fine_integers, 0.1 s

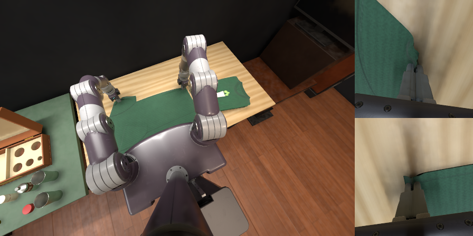R 493 -309 20, 0 0 -100, -100 0 0, 3. L 598 194 27, 1 0 -100, 100 0 1, 4. Base. Camera -5 -24 836, 32 -15 -94, -42 -91 0
49335,-30935,2045,-22179,22229,-88,272,59805,19436,2733,22192,22132,173,412,0,0,0

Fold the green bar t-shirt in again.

49223,-30968,2638,-22181,22245,-63,547,59451,19464,4530,22206,22150,133,619,2,1,-2
